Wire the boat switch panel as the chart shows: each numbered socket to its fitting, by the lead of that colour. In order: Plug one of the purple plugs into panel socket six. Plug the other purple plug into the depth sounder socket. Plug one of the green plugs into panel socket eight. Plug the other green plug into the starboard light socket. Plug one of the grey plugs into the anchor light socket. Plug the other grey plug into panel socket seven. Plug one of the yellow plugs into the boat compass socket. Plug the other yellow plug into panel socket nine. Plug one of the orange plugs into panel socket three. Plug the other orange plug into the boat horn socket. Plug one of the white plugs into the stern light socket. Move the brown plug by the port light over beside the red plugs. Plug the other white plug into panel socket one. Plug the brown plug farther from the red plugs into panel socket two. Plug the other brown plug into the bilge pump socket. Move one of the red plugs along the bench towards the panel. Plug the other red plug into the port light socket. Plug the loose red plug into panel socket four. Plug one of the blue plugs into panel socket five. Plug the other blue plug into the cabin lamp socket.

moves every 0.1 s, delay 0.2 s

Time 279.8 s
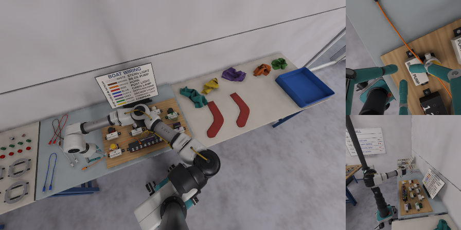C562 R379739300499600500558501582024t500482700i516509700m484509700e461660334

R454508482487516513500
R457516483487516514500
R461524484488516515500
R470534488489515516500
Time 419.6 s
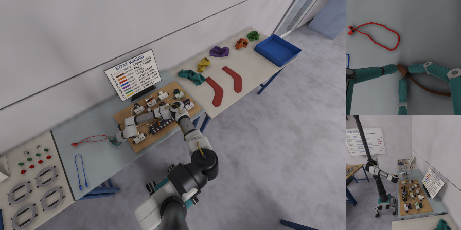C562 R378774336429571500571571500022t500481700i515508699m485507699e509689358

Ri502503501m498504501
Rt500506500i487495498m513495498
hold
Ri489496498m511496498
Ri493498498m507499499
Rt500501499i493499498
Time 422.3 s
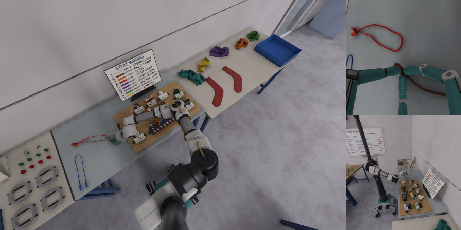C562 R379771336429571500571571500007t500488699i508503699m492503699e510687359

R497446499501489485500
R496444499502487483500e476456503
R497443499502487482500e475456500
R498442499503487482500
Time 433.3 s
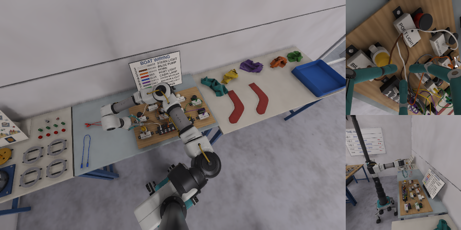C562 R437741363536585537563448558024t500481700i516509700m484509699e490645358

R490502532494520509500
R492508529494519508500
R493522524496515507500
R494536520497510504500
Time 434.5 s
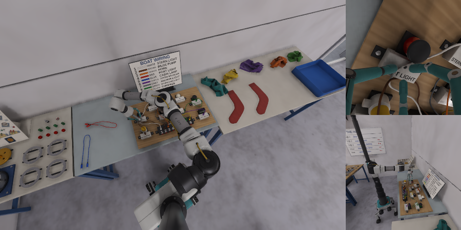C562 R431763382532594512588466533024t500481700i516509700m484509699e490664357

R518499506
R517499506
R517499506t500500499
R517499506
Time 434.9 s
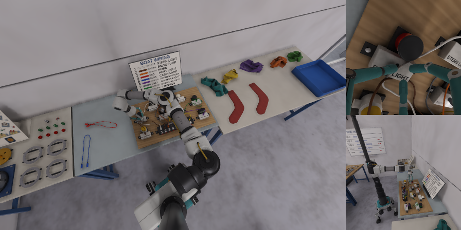C562 R436763384532594512588466534024t500481700i516509700m484509699e495663360

R517499506e514497506
R517499506e513494505
R517499506t500501500e513497505
R516500507e513499504
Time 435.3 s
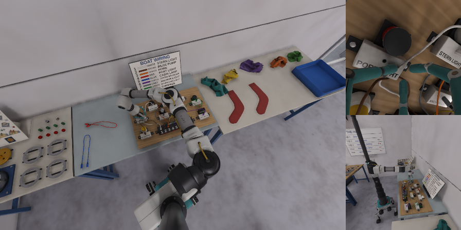C562 R442763386532594512588466534024t500481699i516509700m484509699e501662362

R515503508
R514504508t500500501
R513507508
R512509507
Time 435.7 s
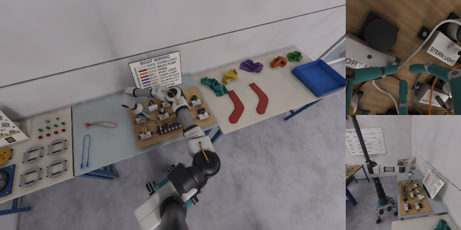C562 R447764389532594512588466534023t500482699i516509700m484509699e505661364

R510510506
R509508506
R506497504
R503484501
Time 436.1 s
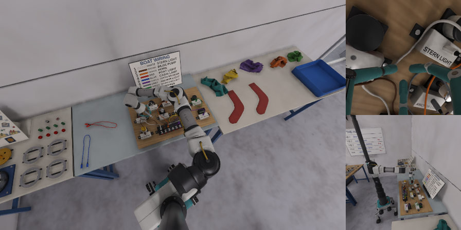C562 R451767392532594512588466534024t500482700i516509700m484509699e508662365

R496467497
R490457495
R485451493
R484451492
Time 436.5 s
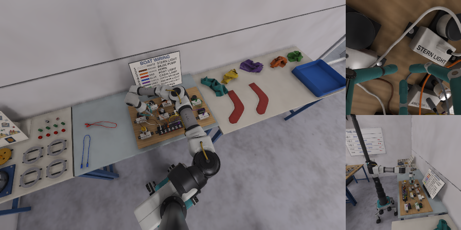C562 R453764393532594512588466533024t500482700i516509700m484509699e510660365

R485458492
R489467494
R493479496
hold
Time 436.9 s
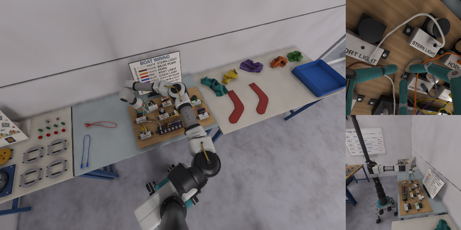C562 R448748391532594512588466534024t500482700i516509700m484509699e508653365

hold
hold
hold
B501500503
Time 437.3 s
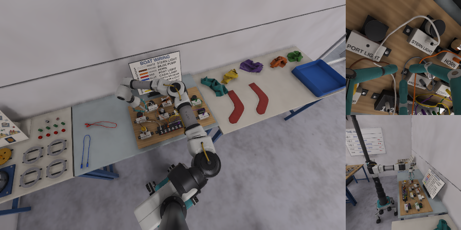C562 R446743391532594512588466533024t500482700i516509700m484509699e507650365

B505498510
B511497521
B517495534
B522494545
B527493555
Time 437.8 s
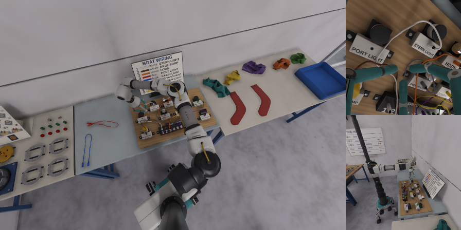C562 R446743391532594512588466533024t500482700i516509700m484509699e507650366

B532492563
B536491571
B538491577
B540491580
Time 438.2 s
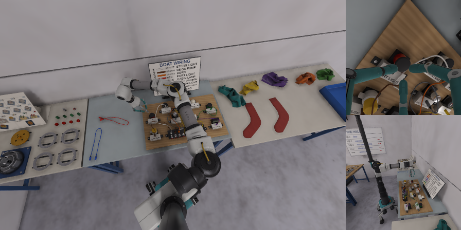C562 R446743391532594512588466533024t500482700i516509700m484509699e506650365

B541491582
B542491583
B540491581
B538491577
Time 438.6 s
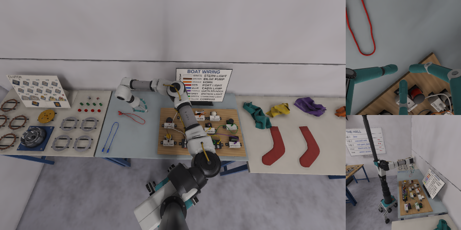C562 R445743391532594512588466533024t500482700i516509700m484509699e501650367

B536491572
B533492565
B528493556
B523494547
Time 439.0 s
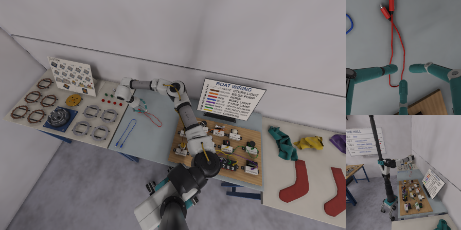C562 R446744390532594512588466534024t500482700i516509700m484509699e503650366

B517495536
B511496524
B506498512
hold
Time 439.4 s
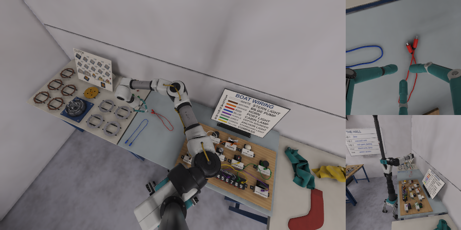C562 R446744390532594512588466534024t500482700i516509700m484509699e507650364

hold
hold
hold
R507494506499497504500
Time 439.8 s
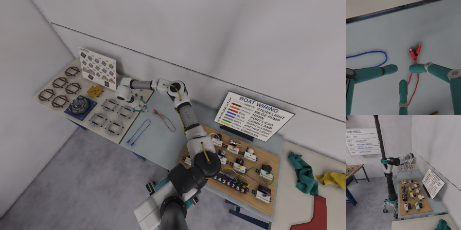C562 R446743391532594512588466533024t500482700i516509700m484509699e507650365

R515489515497493507500
R527488527495490511500
R534494535494488513500
R536506538493487514500
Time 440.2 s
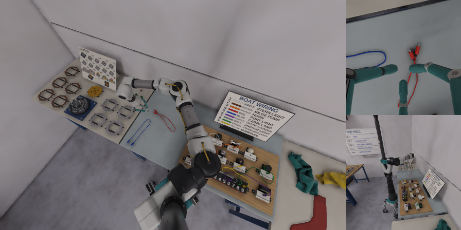C562 R447743392530595512588468535024t500482700i516509700m484509699e512649366

R534517536492487514500
R525527527492487513500
R516532518493489512500
R508531508496492508500
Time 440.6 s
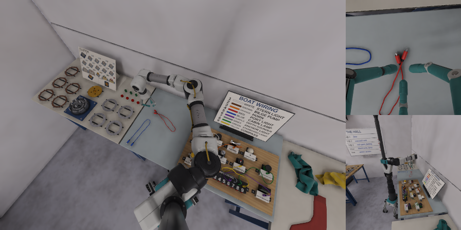C562 R456742403514599508586484549024t500482700i516509700m484509699e530651369

R503526502498495505500
R500515499499498502500
R500507498
hold
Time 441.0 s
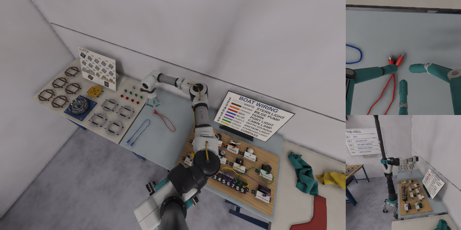C562 R461754409501600500580499561024t500482700i516509700m484509699e536659368

R500499498
hold
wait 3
R499498498
hold
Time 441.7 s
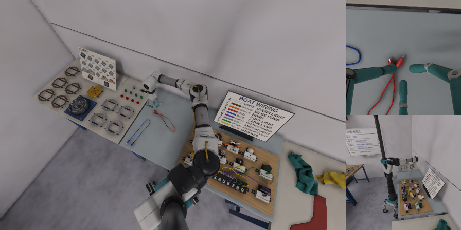C562 R461756409500600500579500561024t500482700i516509700m484509699e537660368

hold
R499511497500499500500
R500524496500498500500
R500538495500497500500
R500541496500497500500
R500536497
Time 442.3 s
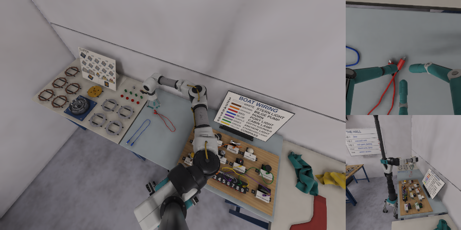C562 R460761409500600500579500562024t500482700i516509700m484509699e536662368

R501528497
R501516498
R500507498
hold
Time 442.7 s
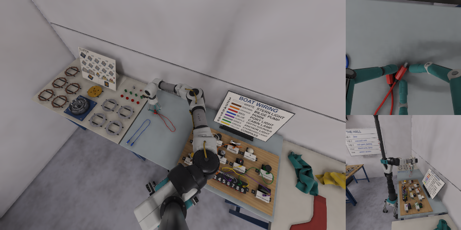C562 R461773408500600499577500564024t500482700i516509700m484509699e534668367

hold
hold
hold
Rt500506500i496498500m504498500
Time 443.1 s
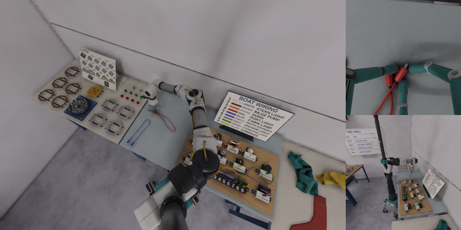C562 R461774408500600500577500564023t500482700i516509699m484509699e533669367

hold
Rt500506500i496498500m504497500
Rt500502499i499499499m501499499
Rt500506498i494495498m505496498
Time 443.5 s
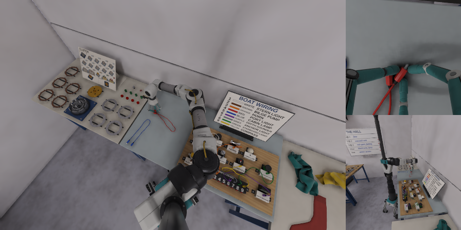C562 R460774408500600499577500564017t500486700i513508700m487508700e533669367

Rt500510496i489492496m510493496
Rt500512496i487491495m513492495
Rt500511496i491492496m508494497
Rt500509497i496493497m502496499
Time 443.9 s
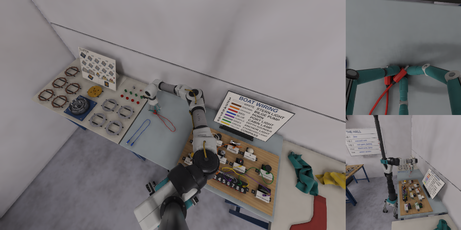C562 R461775408500600499577500564013t500486700i511508699m490507699e533669367

Rt500508497i496492497
hold
Rt500509497m502495498
hold
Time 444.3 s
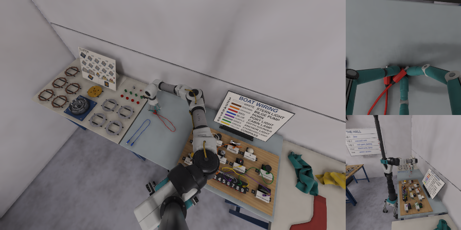C562 R461775408500600500577500564011t500487699i510507698m492507698e533669367

hold
Rt500510497i496491498m501495499
R500494497
R499488494501499500500
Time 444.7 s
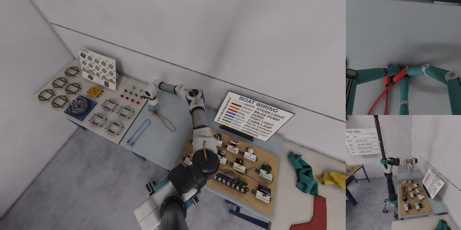C562 R461775408500600500577500564011t500487699i510507698m492507698e533669367

R498483487501495500500
R497484477500487500500
R497489469500481500500e510491501
R497495463500477500500i496491497m500494499e509493501
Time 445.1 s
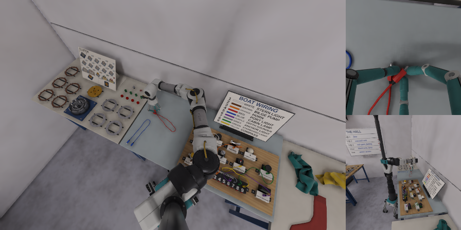C562 R460771406500600500575500566011t500487699i510507699m491507698e535668367

R497500461500476500500
R497503462499476500500
R498507467499480500500
R499512475499486500500
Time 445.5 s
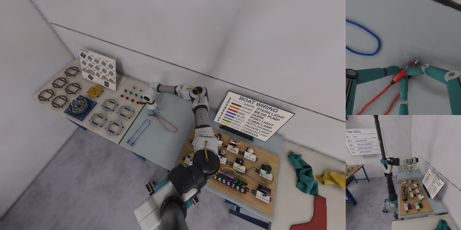C562 R459770394500600501555499583011t500486699i510507698m491506698e538664368

R499512485
R499508492
hold
hold
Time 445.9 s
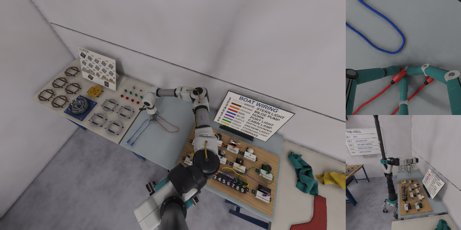C562 R459773387500600500542500591011t500486699i510507698m491506698e539666368

hold
Rt500508498i498494499m500496500
Rt500503499i499498499m500499500
Rt500499500i501500500m499500500
Rt500499500i501501500m499501500
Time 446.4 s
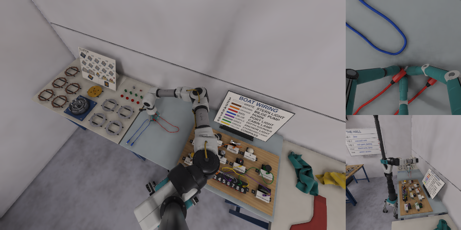C562 R459774386500600500542500591012t500486700i510507699m491506698e539666368

Rt500498500i502501500m498501500
Rt500498500i503501500m497501500
hold
Rm498501500
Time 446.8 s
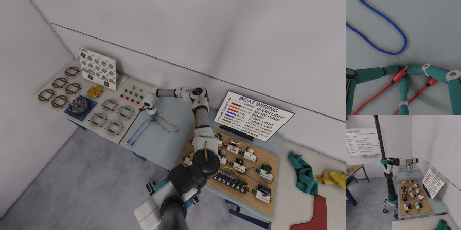C562 R459774386500600500542501591016t500484700i511508699m489507698e539666368

Ri502500501m498501501
Ri502500501m497501501
hold
hold
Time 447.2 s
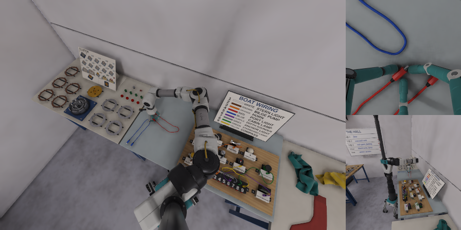C562 R459774386500600500542501591021t500482700i514509699m487508699e539666368

R500497499i501500500
R500492499
R500485499
R501476499
R503469500
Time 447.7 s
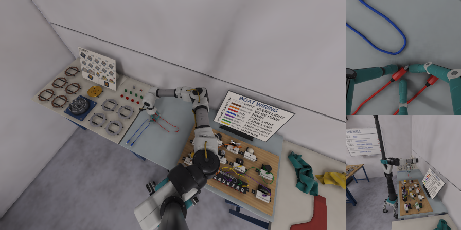C562 R459774386500600500542500591023t500482700i515509700m485509699e539666368

R505465502
R506466503t500499500
R505470503
R503476502
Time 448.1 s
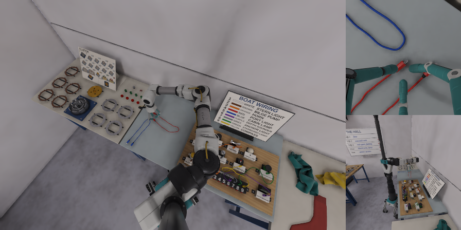C562 R460765387500600500542500591023t500482700i516509700m485509699e542662368

R502484500
hold
hold
hold
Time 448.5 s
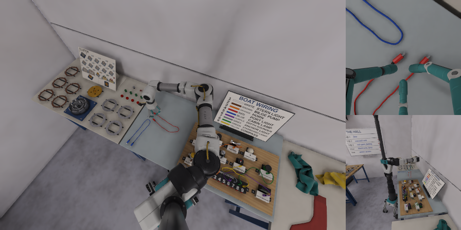C562 R461757388500600500542500591023t500481700i516509700m485509699e544658368

R499489499
R499480499500502500500
R499474499498507501500
R500475499496513502500
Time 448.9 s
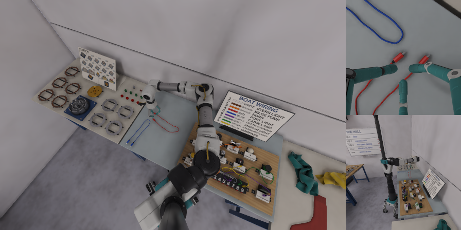C562 R461755388500600499542501591023t500481700i516509700m485509699e545658368

R500479499495518503500e509494499
R500480498494520504500
R499481497494520504500
R497482495494520505500
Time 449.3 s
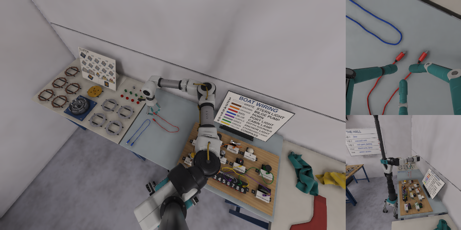C562 R461747388497600496555505583023t500481700i516509700m485509699e547655368

R494485493495520505500
R492489490495520505500
R489494488496520505500
R489497487496519505500
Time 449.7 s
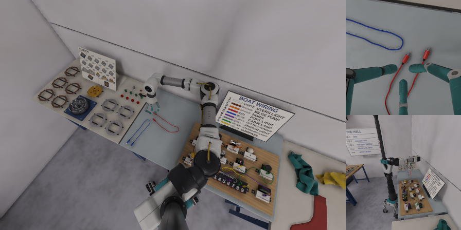C562 R459741386490599490572514567023t500481700i516509700m485509699e550654367

R492498491497513504500
hold
hold
R499499498
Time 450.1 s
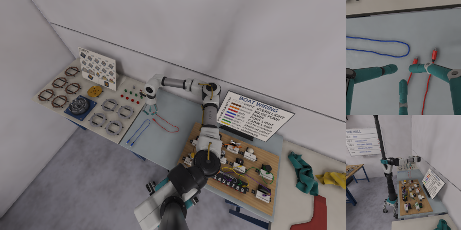C562 R456741383483598489583520552023t500481700i516509700m485509699e553655367

hold
hold
B502501496
B508506483
B515512464
